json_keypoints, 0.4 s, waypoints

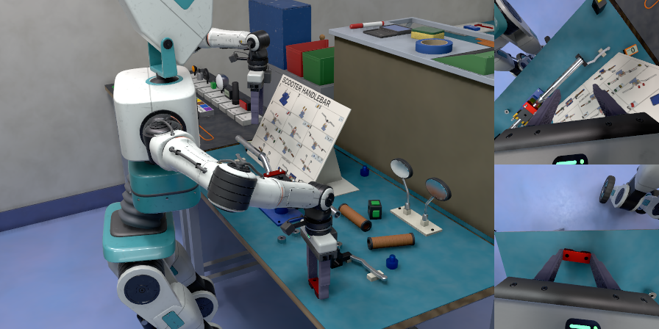R 394 -371 16, 0 0 -100, -10 100 0, 65. L 376 302 248, -4 5 -100, 35 93 3, 81. Base. Camera 40 -1574 930, 14 90 -41, 98 -17 -5
{"right": {"points": [393.6, -371.5, 136.2, 398.0, -413.2, 16.1, 389.7, -328.9, 16.4]}, "left": {"points": [380.5, 295.7, 367.7, 393.4, 349.0, 249.6, 357.7, 254.5, 246.4]}, "base": [0.0, 0.0, 0.000]}

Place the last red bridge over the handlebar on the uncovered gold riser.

{"right": {"points": [394.0, -371.9, 170.1, 398.0, -408.6, 50.0, 390.7, -334.1, 50.3]}, "left": {"points": [380.5, 295.8, 367.8, 393.4, 349.0, 249.7, 357.7, 254.5, 246.4]}}
